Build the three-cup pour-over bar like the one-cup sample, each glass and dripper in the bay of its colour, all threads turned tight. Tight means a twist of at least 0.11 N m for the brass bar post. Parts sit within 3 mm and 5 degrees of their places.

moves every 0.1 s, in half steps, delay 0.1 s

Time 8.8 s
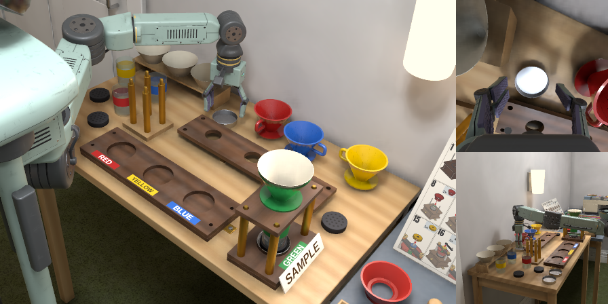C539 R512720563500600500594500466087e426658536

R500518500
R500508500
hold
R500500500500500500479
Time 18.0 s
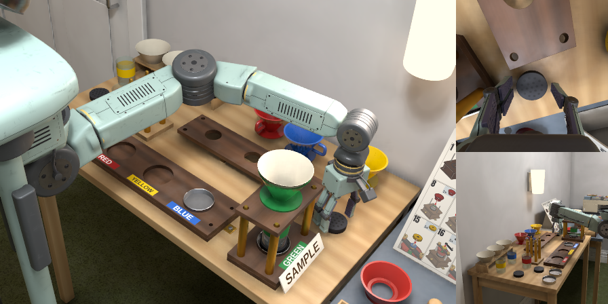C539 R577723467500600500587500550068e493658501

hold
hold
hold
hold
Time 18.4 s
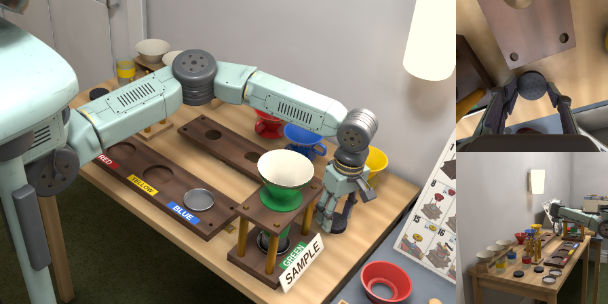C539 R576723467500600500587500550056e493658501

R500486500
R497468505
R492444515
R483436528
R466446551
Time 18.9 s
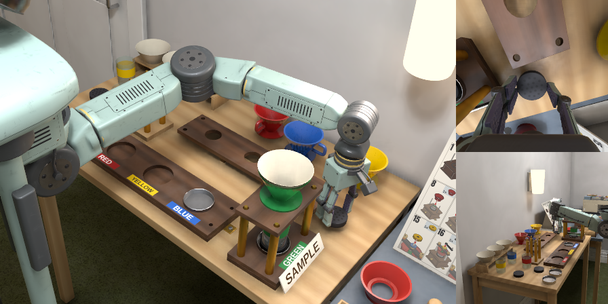C539 R576717468500600500587500550056e492655502

R449466572
R436484584
R426494585
R417500577
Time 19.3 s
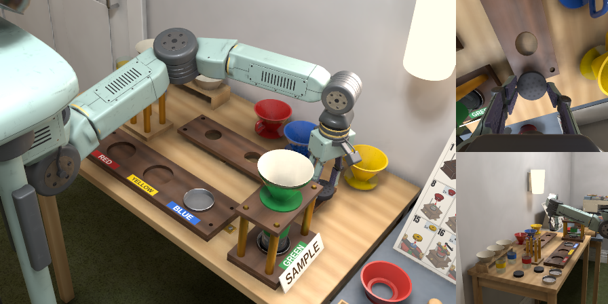C539 R568709479501600500587499550056e481650512

R409500568
R400500552
R392500538
R388500516
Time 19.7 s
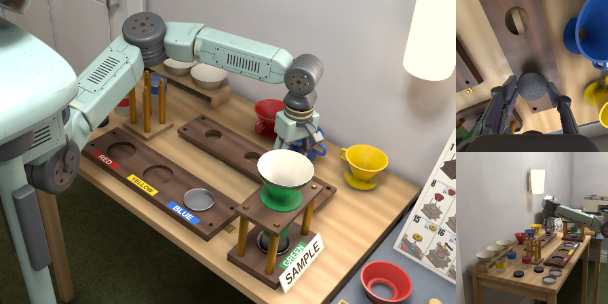C539 R551709494501600500587499550056e462647524

R387500496e407496530
R391500474e418512527
R393502457e425512521
R402502444
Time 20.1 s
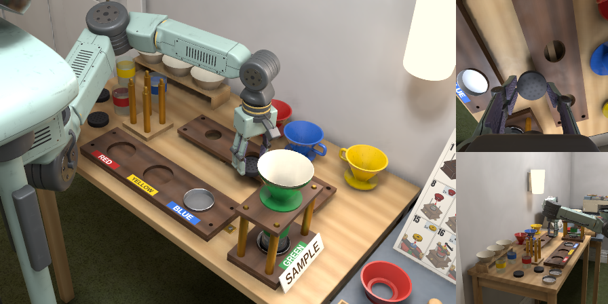C539 R525709495501600500587499550056e441647531

R405504433
R414508428
R428516433
R449520450
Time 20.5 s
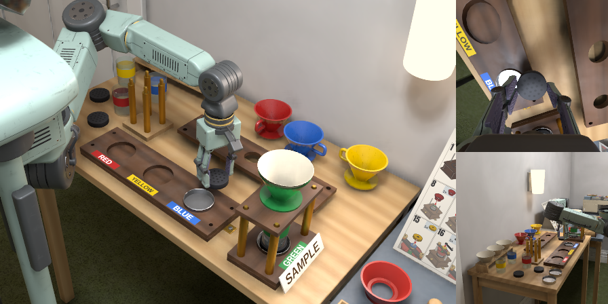C539 R507710484501600501587499550056e430646532

R470522467
R488514485
hold
hold
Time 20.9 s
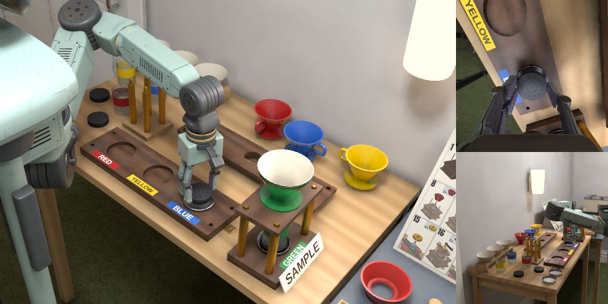C539 R498714475500600500587500550056e428646533

hold
R502512501
R502522501
R502526501
R502520499
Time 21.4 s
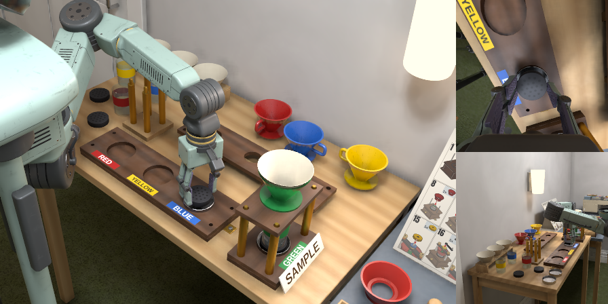C539 R498716475500600500587500550056e429647533

R500512500
hold
hold
R500502500500500500510
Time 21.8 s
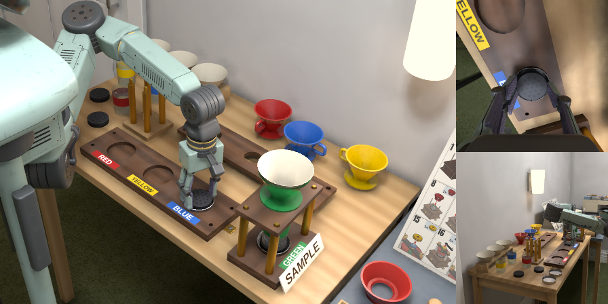C539 R498719475500600500587500550056e429648533

hold
hold
hold
R498496501
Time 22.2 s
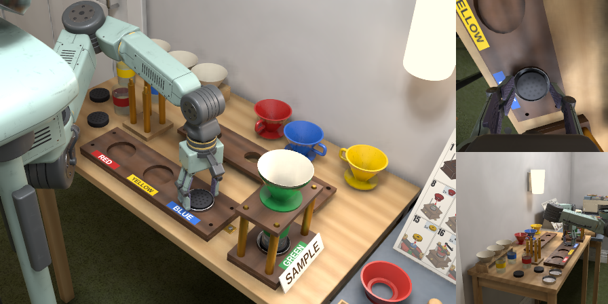C539 R498719475500600500587500550066e429648533

R498484501
R497470503
R486456510
R472452520500500500521
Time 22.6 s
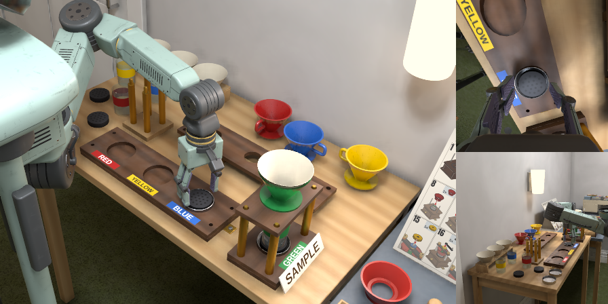C539 R498716475500600500587500550066e428647533

R448464537
R427486551
R411502560
R407506561
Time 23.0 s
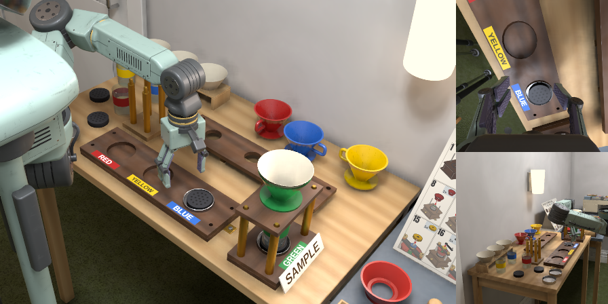C539 R488709482501600500587500550081e412647532

R403508564
R404510566
R406510565
R405510563
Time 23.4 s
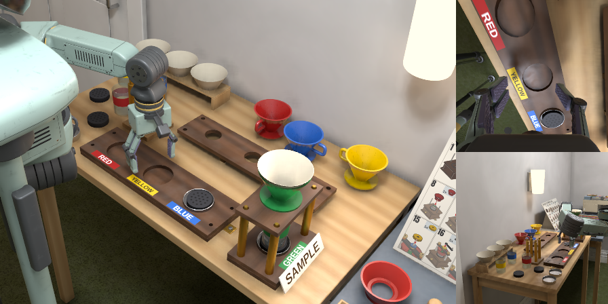C539 R466711497501600500587499550087e384655527

R405508563
R406508565
R406508565e409508409
R406510565e420494406
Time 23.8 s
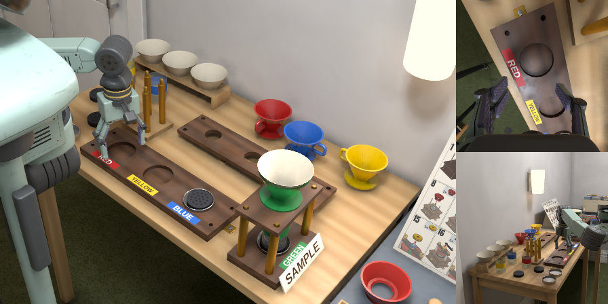C539 R447712510501600499587499550087e360666512

R402508566e434502410
R406508565e448494417
R408510565e459488424
R406510565
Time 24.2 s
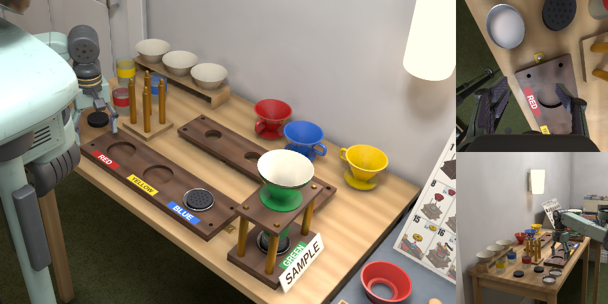C539 R427714523501600499587500550087e345666493

R409510562
R416512558
R439512542
R460510528
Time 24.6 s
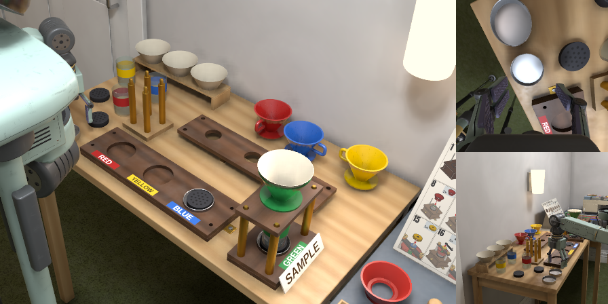C539 R411716534501600499587500550087e339668481

R483504515
hold
hold
hold
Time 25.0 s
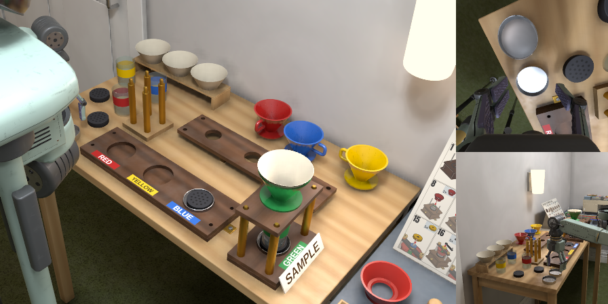C539 R406717538500600500587500550087e338669480

R502514499
R504528499
R504536499
R502530499
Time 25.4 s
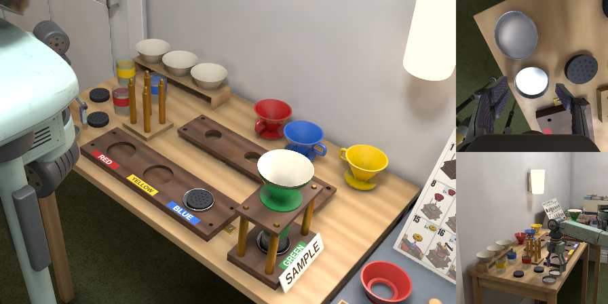C539 R407720538500600500587500550087e338670480

R500520500
hold
hold
R500498500500500500479
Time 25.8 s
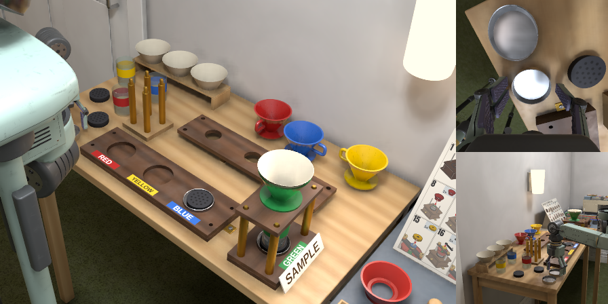C539 R407724538500600500587500550087e338673480

hold
hold
hold
hold
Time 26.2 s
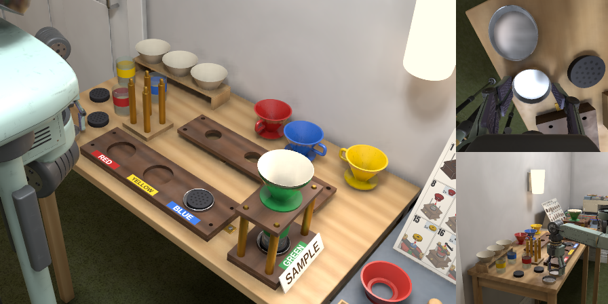C539 R407724538500600500587500550071e338672480

hold
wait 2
R503488497
R511472493
R525452485
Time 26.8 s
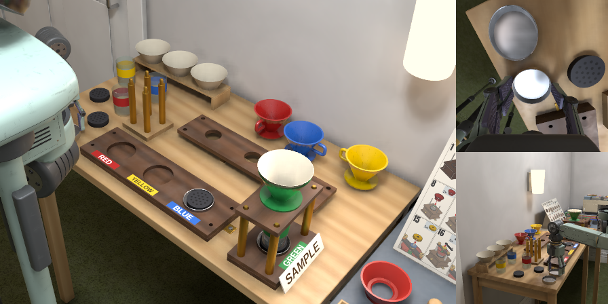C539 R407723538500600500587500550070e338672480

R543438474
R564444460
R581462449
R592480444
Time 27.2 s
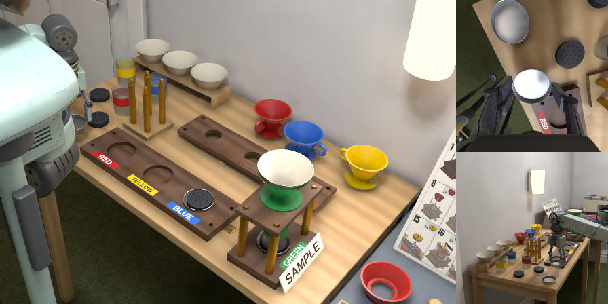C539 R415712532500600500587500550070e340665484

R594490441
R596496441
R598498440
R598500440
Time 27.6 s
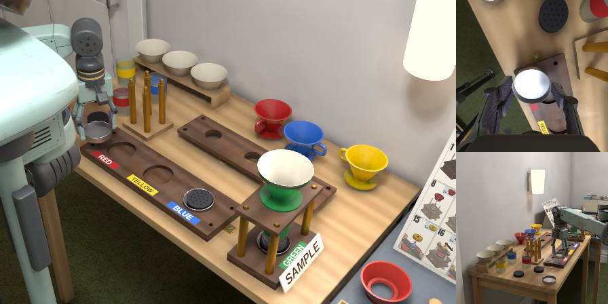C539 R434709521499600500587500550070e348658496

R598502440
R598504440
R598506440
R592514442
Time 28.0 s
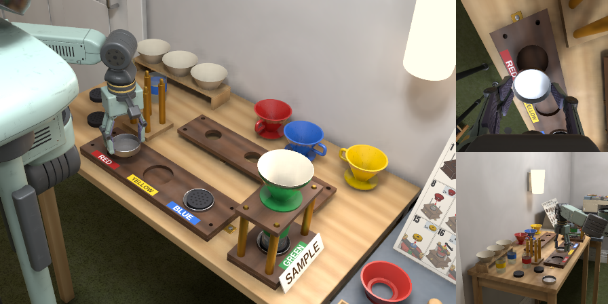C539 R451709510499600500587500550070e363651511

R583520448
R562522462
R540516479
R518510491
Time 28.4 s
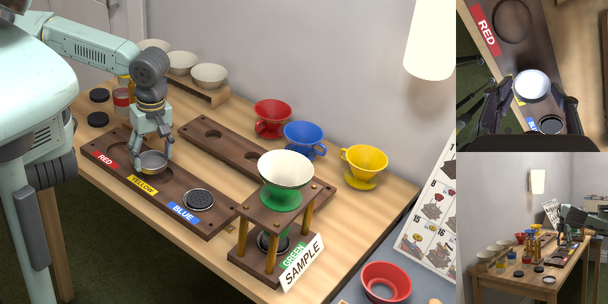C539 R470713498499600500587500550070e384645523

hold
hold
hold
R500510500
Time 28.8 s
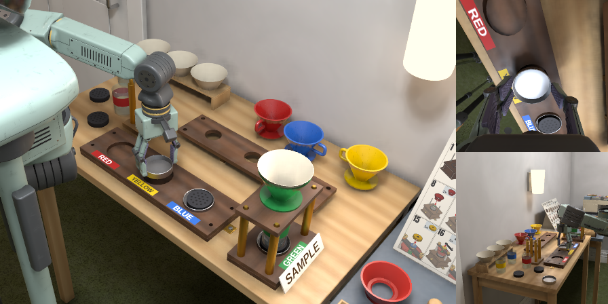C539 R472714497500600500587500550070e386645524

R500520500
R500526500
R500522500e504498501
R500518500e504500501
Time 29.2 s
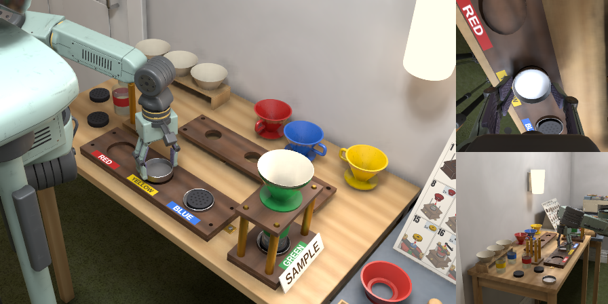C539 R472717497500600500587500550070e387646525

R500516500
hold
hold
hold
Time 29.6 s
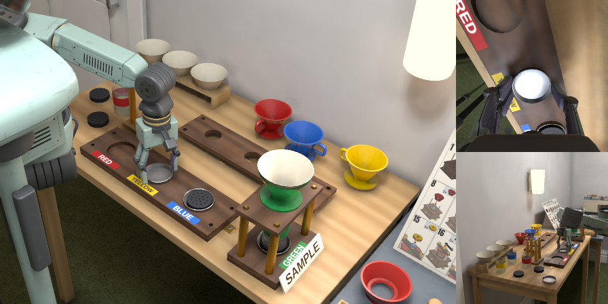C539 R472721497500600500587500550070e387647526

R500500500500500500510
hold
hold
hold
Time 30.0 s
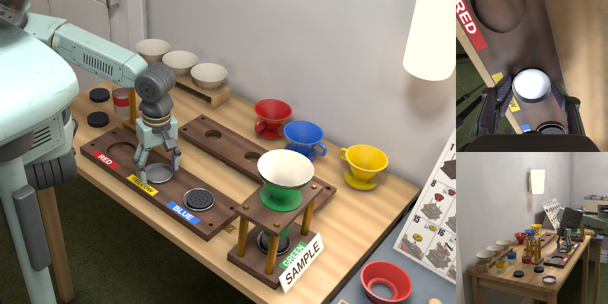C539 R472721497500600500587500550078e387647526

hold
hold
R500494500
R498482501
R492466502500502500500
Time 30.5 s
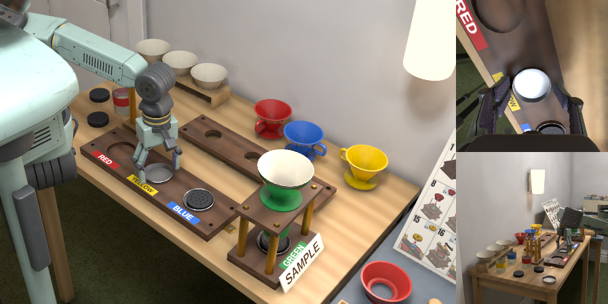C539 R472720497500600500587500550081e387647525

R481452507500504500500
R462456514500506500494
R439472527500510500500
R419490539500516500500
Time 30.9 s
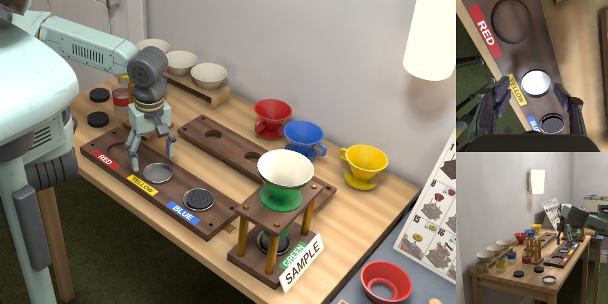C539 R467711499500600500588500547079e381645522

R409502548501520502500
R411508555501520502500
R414510563501520502500
R422508571500520500500
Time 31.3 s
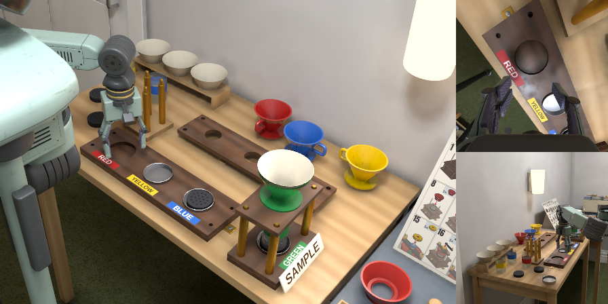C539 R449712509501600500594499535075e360655510

R426508578501522502500
R434510586501522502500
R442510592501522502500
R450510599502520501500
